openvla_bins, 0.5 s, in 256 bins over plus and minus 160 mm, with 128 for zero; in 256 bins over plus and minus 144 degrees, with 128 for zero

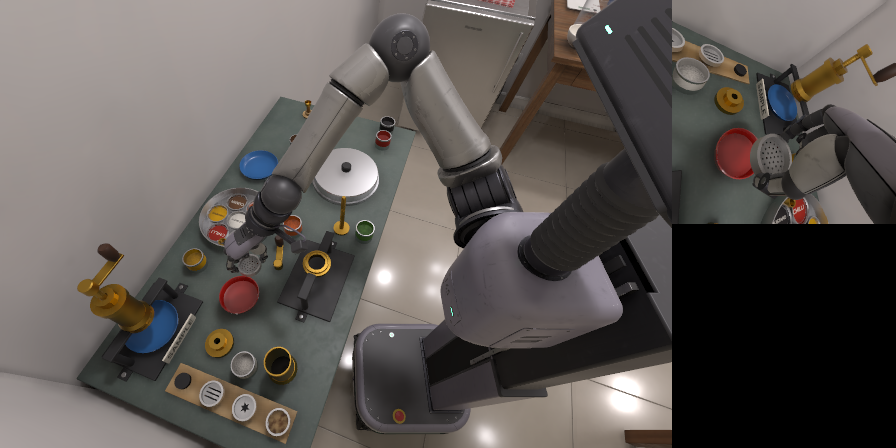R -184 85 689, -4 54 84, -91 34 -26, 28, tips 13 11 104, 13 65 105, 5 37 53, -9 36 47. Base. Camera 1652, 3 -54 -84

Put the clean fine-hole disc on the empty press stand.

154 103 155 128 128 128 40 128 128 128 128 128 128 128 128 128 128 128 128 128 128 128
